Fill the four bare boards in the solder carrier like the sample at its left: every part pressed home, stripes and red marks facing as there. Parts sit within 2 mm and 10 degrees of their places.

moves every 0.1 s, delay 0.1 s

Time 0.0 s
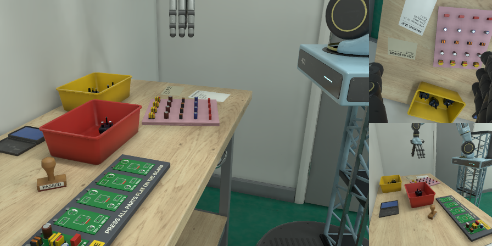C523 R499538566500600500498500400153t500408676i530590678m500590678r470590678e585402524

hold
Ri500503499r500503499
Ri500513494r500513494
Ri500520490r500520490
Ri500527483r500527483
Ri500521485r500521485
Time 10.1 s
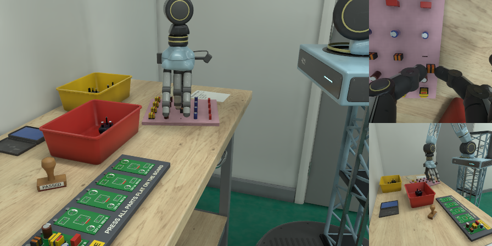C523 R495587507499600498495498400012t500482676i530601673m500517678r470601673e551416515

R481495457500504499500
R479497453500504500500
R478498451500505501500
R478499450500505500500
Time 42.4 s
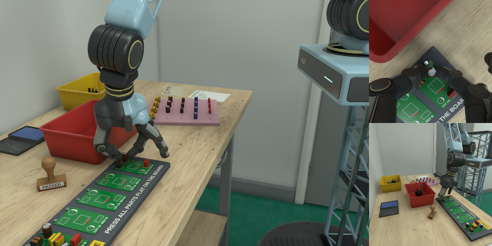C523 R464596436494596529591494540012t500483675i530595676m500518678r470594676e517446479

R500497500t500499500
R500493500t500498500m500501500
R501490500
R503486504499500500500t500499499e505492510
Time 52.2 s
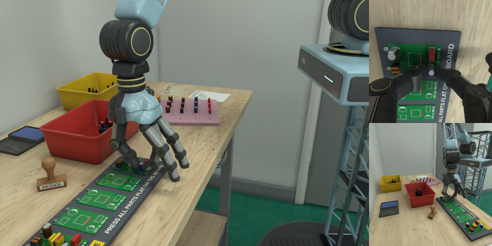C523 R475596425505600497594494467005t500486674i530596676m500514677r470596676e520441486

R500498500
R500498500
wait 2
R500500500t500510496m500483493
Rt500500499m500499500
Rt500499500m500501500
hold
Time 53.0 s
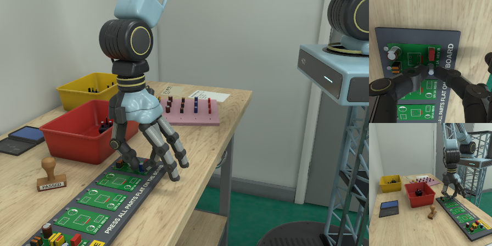C523 R475596425505600497594494467008t500484675i530596676m500515677r470595676e521440486

R500499500t500500499
R500497500t500499500m500500499
R500493501t500495500i500502499m500504500r500502499
R500488502t500490501i500515492m500508500r500515492
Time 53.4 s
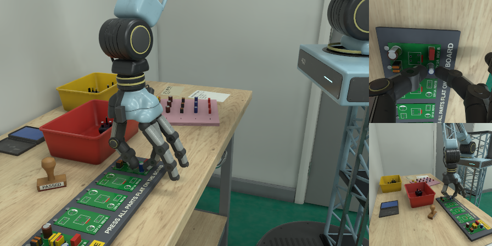C523 R475595424505600497594494467011t500483675i530596676m500517677r470595676e521440486

R500478505501501500500i500519489m500508501r500520489
R500470510501503499500t500495501i500518488m500504501r500519488
R501471520500506500500i500515489r500514489
R501478531500508500500t500499500i500510492r500510492
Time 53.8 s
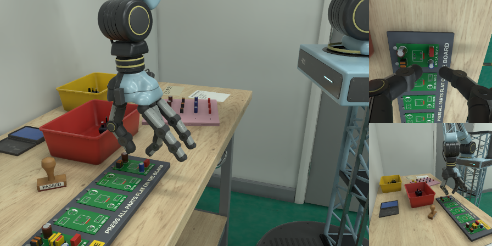C523 R475585428505600498593494464027t500474676i530615664m500524678r470616664e525435489

R500483541500512500500i500506495
R499486549500514500500i500503497r500503497
R501489554500515499500
R501491556500516500500r500501499
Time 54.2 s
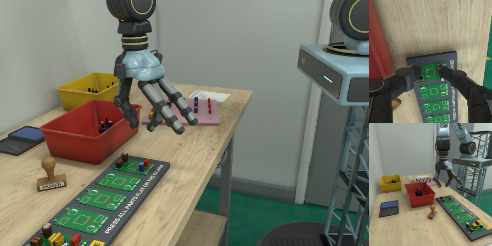C523 R475578447504600497585495447028t500474676i530624658m500524678r470623659e534426499

R500495556501516500500r500505496
R500497556501516500500r500505496
R500499557500516500500r500502498
R501499557500516500500
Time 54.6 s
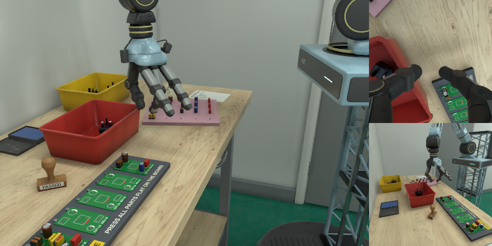C523 R475575471503600496569495428028t500474676i530624657m500524678r470625657e542421509

R501500556501516500500r500501499
R500500555501516500500r500503497
R500500556501516500500
R500500557501515500500
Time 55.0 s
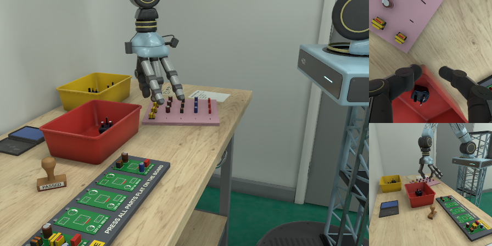C523 R475575496502600496550495413028t500473676i530624657m500524678r470623659e547419518

R500500556501515500500
R500501555500516500500
R500505556500516500500
R500510556501516500500
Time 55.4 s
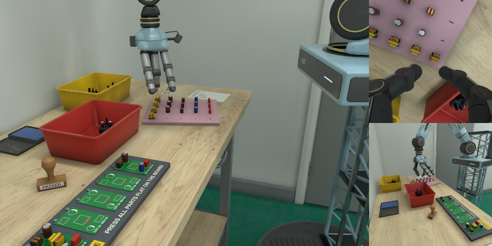C523 R475576520501600495528495404028t500473676i530624657m500524678r470622659e551420527

R500517554501515500500
R500523551501515500500
R500526544501513500500
R500525534501510500500
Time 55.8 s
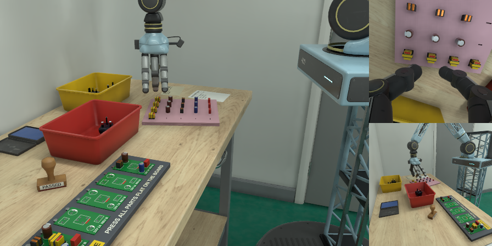C523 R475584544500600496505496400028t500473676i530624657m500524678r470622659e550425537

R500519522501506500500
R500512514501504501500
R500506506
hold
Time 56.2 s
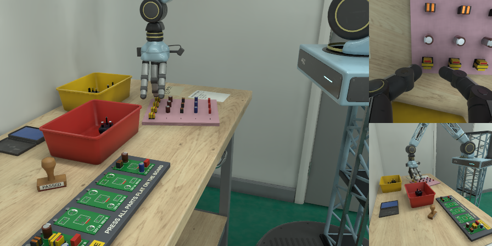C523 R475592553500600496496496400028t500473676i530624657m500524678r470622659e546431543

hold
hold
R500505502
R500510503
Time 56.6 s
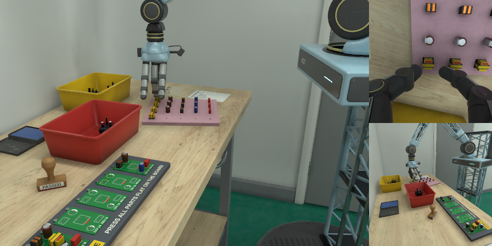C523 R475592553499600497496497400028t500473676i530624657m500524678r470622659e546431543

R500512503
R500510501
R500509500
R500507500
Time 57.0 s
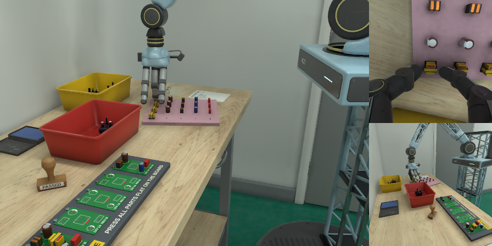C523 R475597554500600497496497400028t500473676i530624657m500524678r470622659e544434544

hold
R500501499
hold
Rt500499501
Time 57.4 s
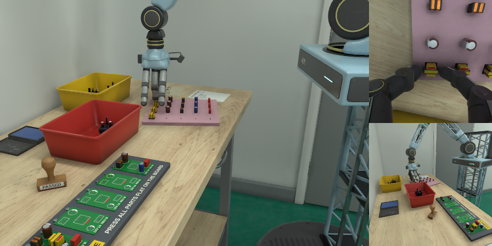C523 R475598554500600497496497400027t500474675i530624657m500524678r470622659e543435544

hold
R500500499
R500498499
hold
R500499500
hold
